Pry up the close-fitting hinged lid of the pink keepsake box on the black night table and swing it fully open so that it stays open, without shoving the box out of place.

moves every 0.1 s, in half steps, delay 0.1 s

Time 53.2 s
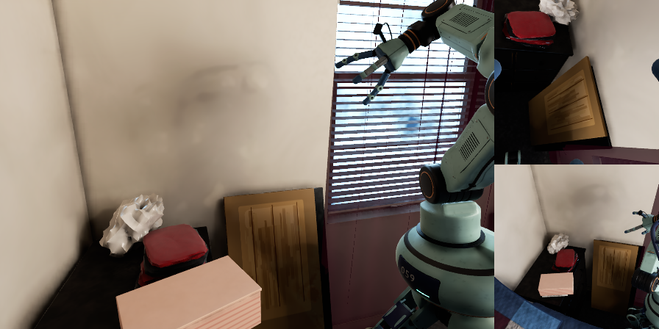C513 R580482453423560523528500596142t500418647i571541647m429541647e624494367

hold
Rt500508503i497498502m503498502
Rt500537510i482492507m517490507
Rt500569507i462482510m536479510
Rt500592489i451476507m547472507
Rt500580476i456478502m543475502
Rt500547478i472486499m527484499
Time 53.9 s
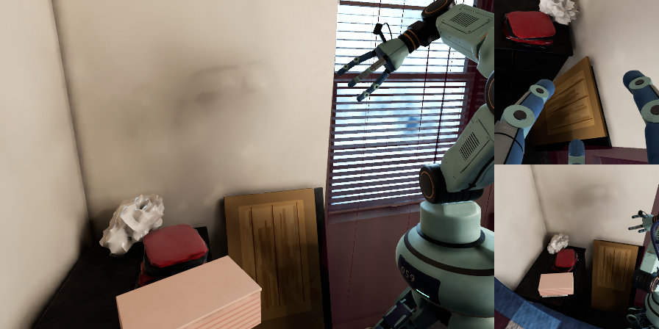C513 R580482453423560523528500596038t500498651i533523657m465519657e624494367

Ri494497500m505497500
Rt500505496i498498499m502499499
Rt500496502i495495492m505497492
Rt500483510i495493473m507496473
Rt500477512i499496459m503499459
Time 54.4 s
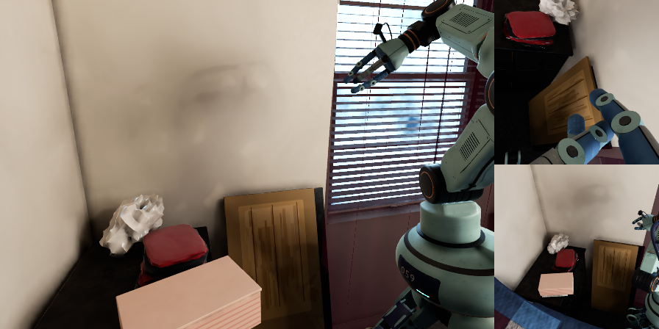C513 R580482453423560523528500596029t500529634i514512654m483509654e624494367

Rt500479509i506500464m496503464
Ri505504475m495505476
Rt500490504i501503490m499503490
Rt500493502i503502497m497502497
Ri502501497m498501497
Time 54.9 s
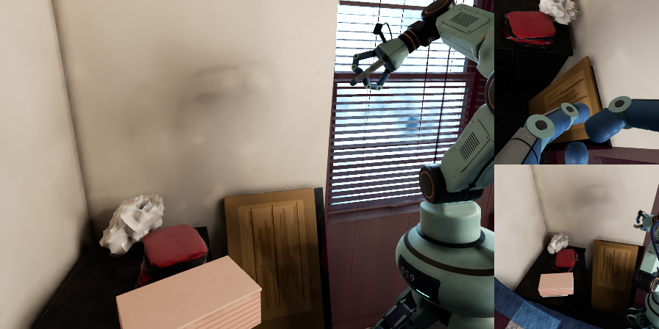C513 R580482453423560523528500596010t500505645i515509611m485509611e624494367

R501504507500496500500
R503510519499488499500i500500498m500500498
R508516533499480499500
R512522543500474500500
R512528549501470501500
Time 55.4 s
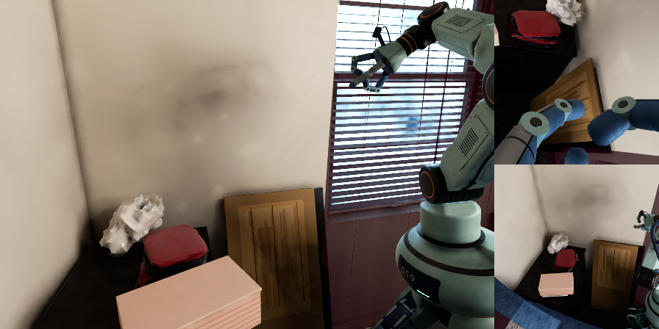C513 R581484457422560516520500598009t500500647i517509608m483510608e624490371

R509532549503466503500
R508536547501464504500
R507538543503464506500
R500538538504464504500
R494540532507464505500
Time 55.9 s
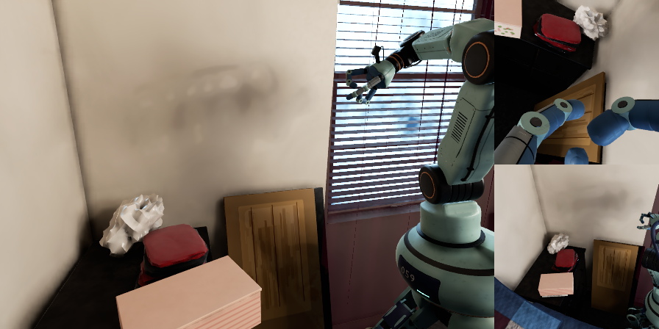C513 R583493469419557491488498599009t500500647i516509608m484509608e627476389

R486546523507464505500
R479550516507466502500
R470552509510466499500
R463554498513466499500
R457558488514466498500
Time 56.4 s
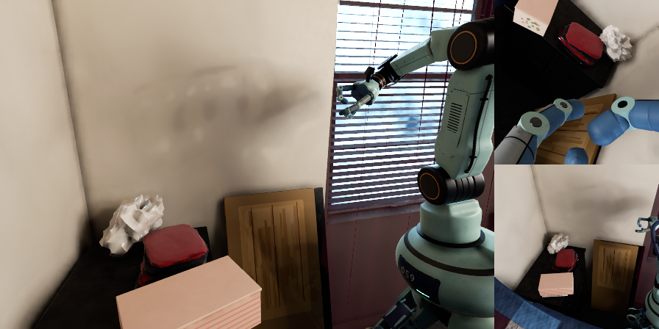C513 R577507474425557466453490588009t500500647i516509608m484509608e633467410

R451558479516468496500
R447556472516470496500
R445556464519470497500
R443558455521470497500
R441558448523472498500
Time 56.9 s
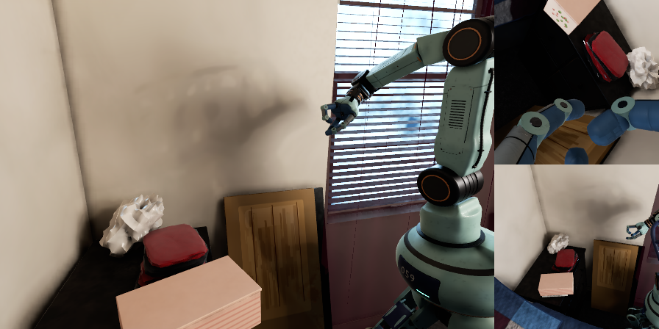C513 R565522468438564455430481569009t500500647i516509608m484509608e636465416

R440556444523472498500
R439556439524474500500
R442556437523474501500
R445556434523474501500
R442556434521474502500
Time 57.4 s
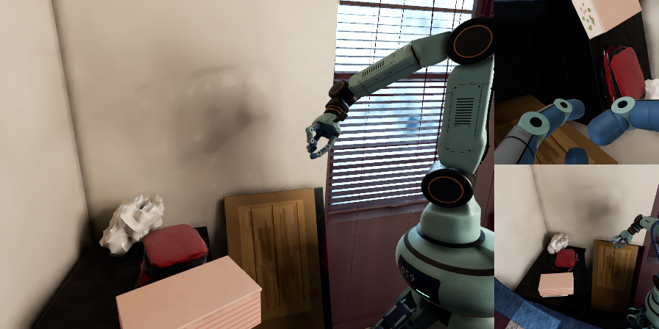C513 R547540450452576455414469539009t500500647i516509608m484509608e638464423

R444556432521476502500
R446556432521476502500
R446556432521476502500
R446558432520476504500
R446560432521476505500
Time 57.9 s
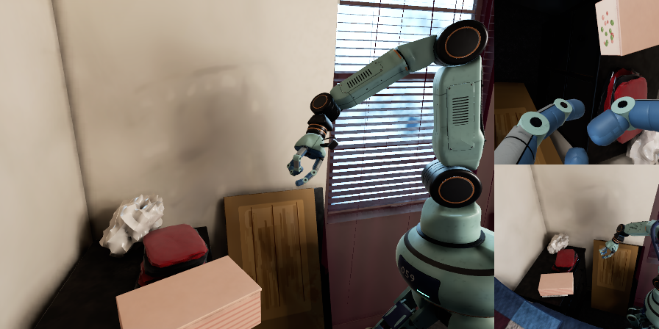C513 R534555433461583461408463513009t500500647i516509608m484509608e631464429

R448560431521476505500
R448560431520476507500
R449562433520476507500
R451562434520476507500
R452562433518476508500
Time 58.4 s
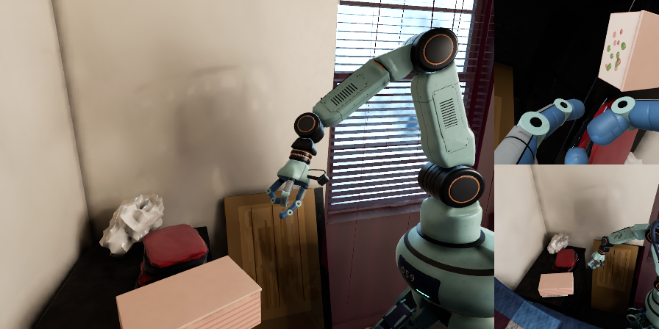C513 R520573414466589469410460483009t500500647i516509608m484509608e614468430

R452562433517476509500
R458560436515478511500
R466554442512480510500
R472542452511484509500
R479530465507488507500
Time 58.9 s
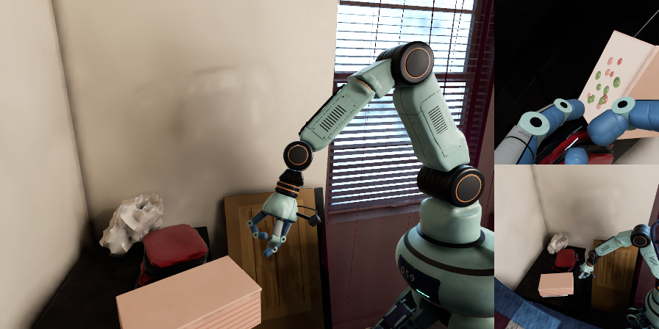C513 R508591395465591476421458456009t500500647i516509608m484509608e595479422

R487518477504492504500
R495508491
hold
hold
R497498500
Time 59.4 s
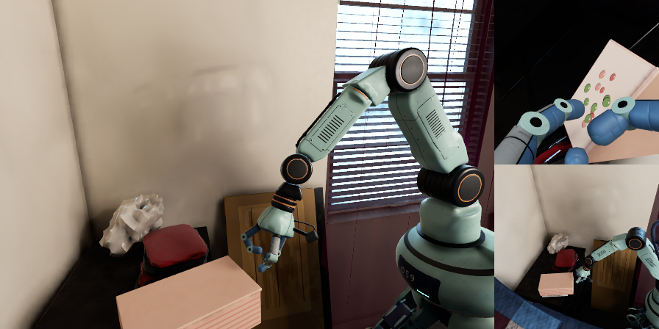C513 R505594391464591477424457451009t500500647i516509608m484509608e593481420

R485504495499502501500
R469508490
R462508486499500501500
R465504483499498501500
R475502485
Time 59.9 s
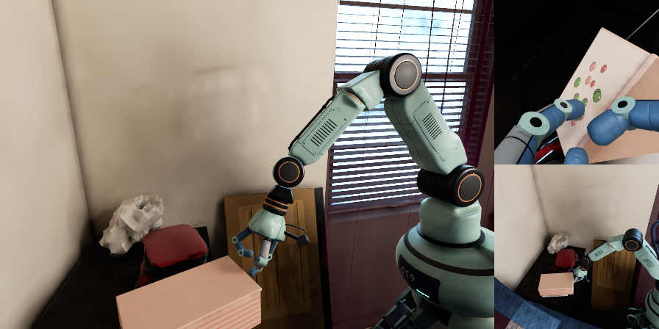C513 R498596388463590476424456451009t500500647i516509608m484509608e588485419

R482500489
R489498494
R494496497
R499490499
R500484500t500501500
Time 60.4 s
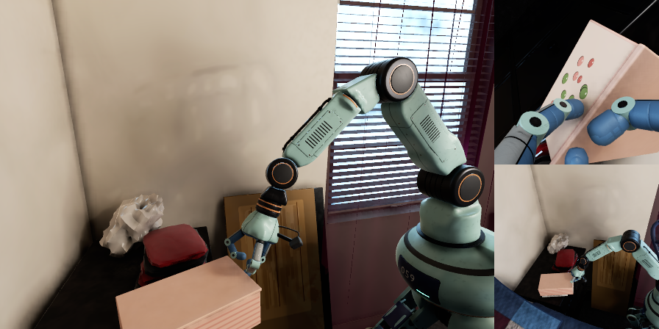C513 R495595386463590476424456451010t500499647i516509608m484509608e586486418

R500478500
R499474501
R496470498498500504500
R492464494497502506500t500501499
R490458492495502507500
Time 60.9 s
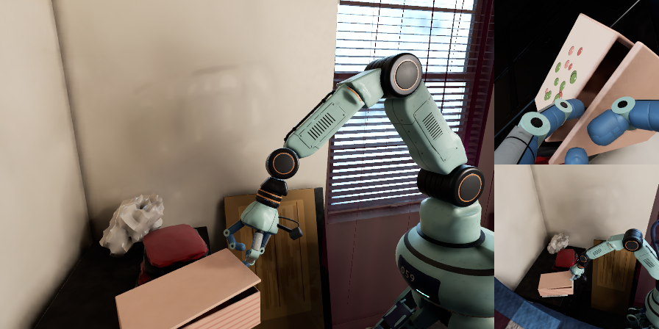C513 R495588386462589475425454452009t500500647i516509608m484509608e589484419

R488458492495500507500t500501499
R488460492495500507500
R488468492497500506500
R493480495497500503500
R497494497499500501500
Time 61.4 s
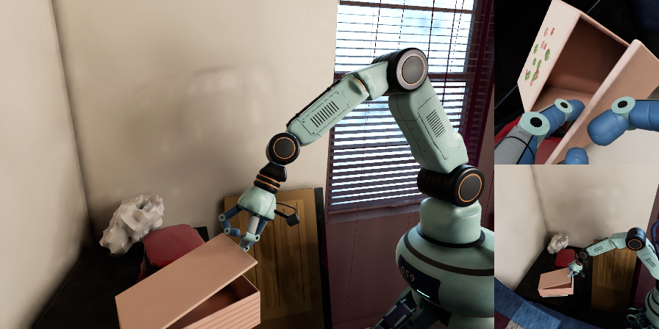C513 R492578384457586472428449454009t500500646i516509608m484509608e592481420

R500500500
hold
R499496501
R493482495497502503500
R486462491495504507500
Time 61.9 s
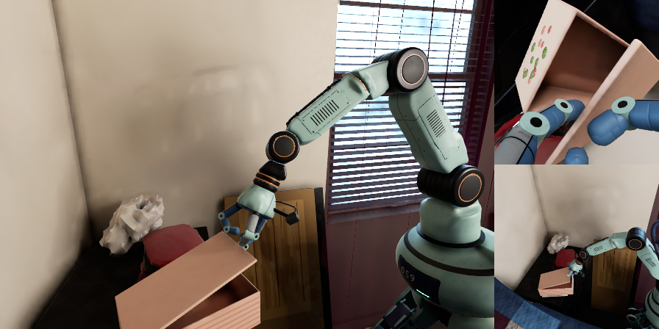C513 R491576383456585472428447455009t500500646i516509608m484509608e593480420

R479442486494504511500t500500501
R473430482491502514500
R466422477491502517500
R460420474491502517500
R455424468489502518500t500500499
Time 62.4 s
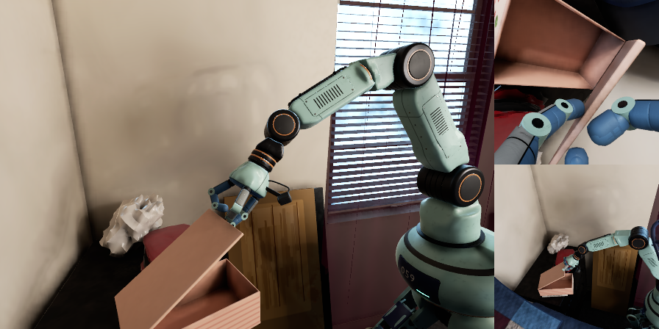C513 R484559379445577468434437461009t500500647i516509608m484509608e596478420

R451428467489502518500
R445434464489500518500
R439440460488500519500
R434448457488500519500
R431452454489502521500
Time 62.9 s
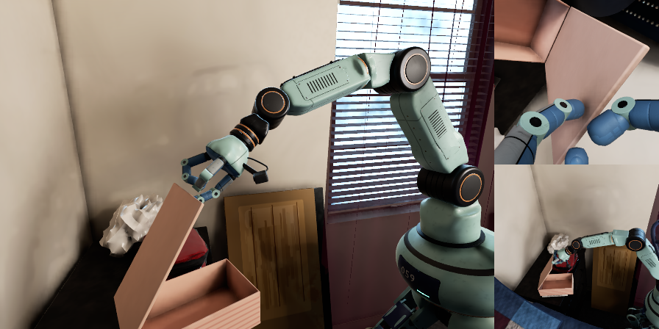C513 R469541369434564461445423468009t500500647i516509608m484509608e593481418

R429460451491502519500
R427468450489500518500
R423478448488500519500
R422488450489500521500
R429500451491500519500
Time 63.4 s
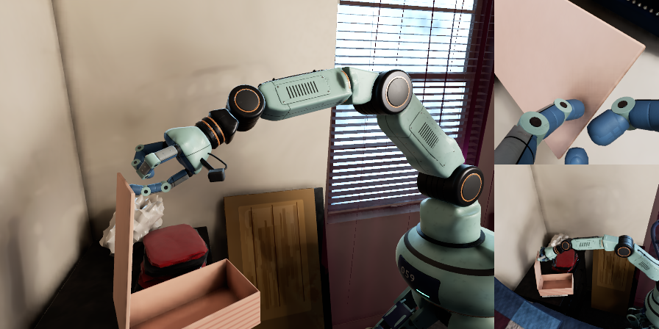C513 R446531354423546456460411477009t500500646i516509608m484509608e577497410

R434508455489500518500
R442514463492500515500
R450516469492500512500
R464512476494500511500
R477510483495502510500
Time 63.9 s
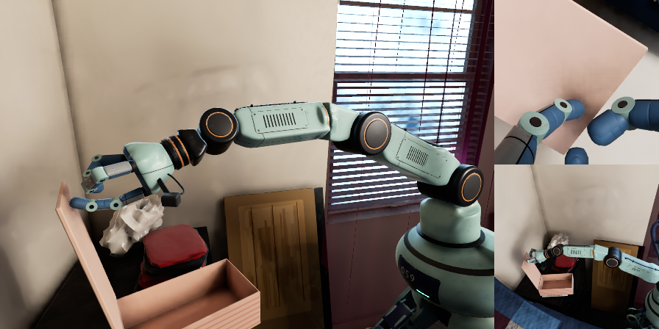C513 R433534345419534453470406483009t500500646i516509608m484509608e567516405

R489506491495502507500
hold
hold
hold
R515496511505494493500
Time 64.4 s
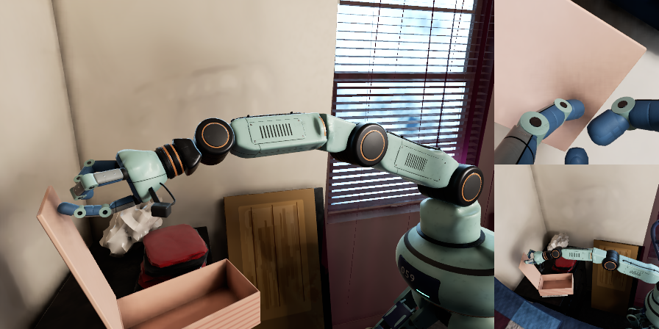C513 R431535344417530453474405486009t500500646i516509608m484509608e564522403

R533490524508490488500
R555482539509494486500
R570480547509498486500
R581480553509500483500
R587480556509498483500
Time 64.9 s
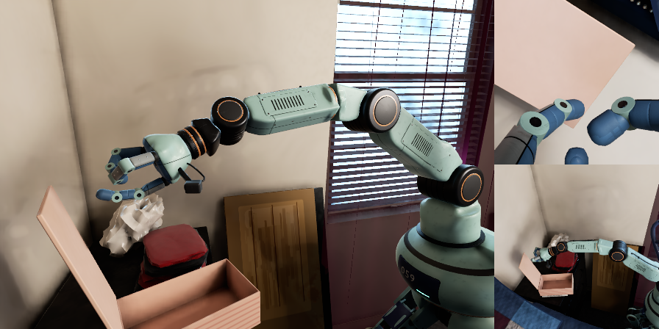C513 R443531352423541452465409478009t500500646i516509608m484509608e573503409

R588478558511498485500
R584480556511498485500
R574484549509498486500
R559486541506498489500
R544490530505498490500
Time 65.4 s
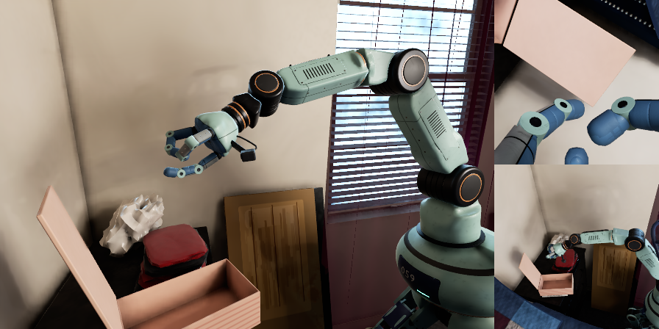C513 R465526366429554454455416471009t500500646i516509608m484509608e592482418

R530492521505500493500
R515496511503500494500
hold
hold
hold
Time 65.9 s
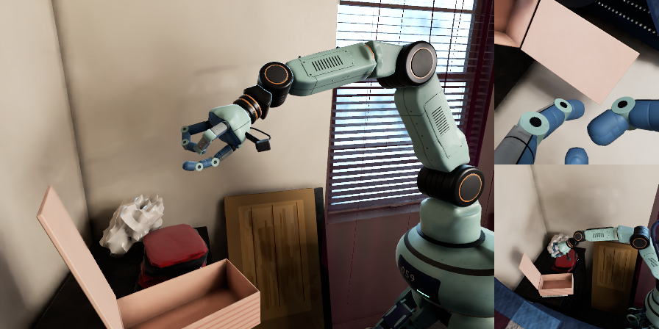C513 R471525370432558455451419469009t500500646i516509608m484509608e598477421

hold
R500500500
hold
hold
hold
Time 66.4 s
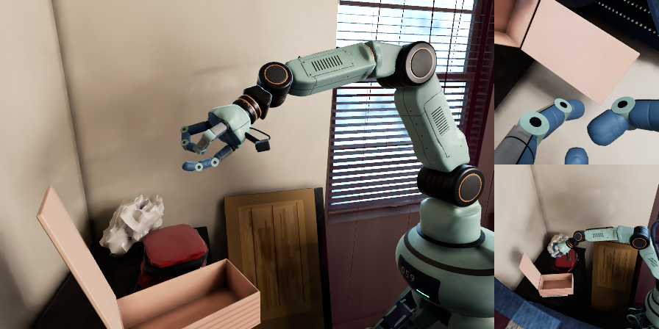C513 R471525370432558455451419469009t500500646i516509608m484509608e598477421

hold
hold
hold
hold
hold
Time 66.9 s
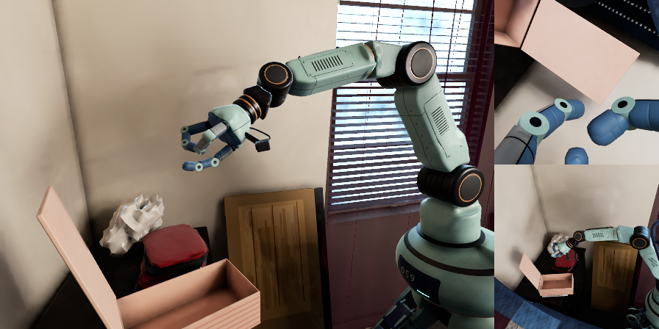C513 R471525370432558455451419469009t500500646i516509608m484509608e598477421

done
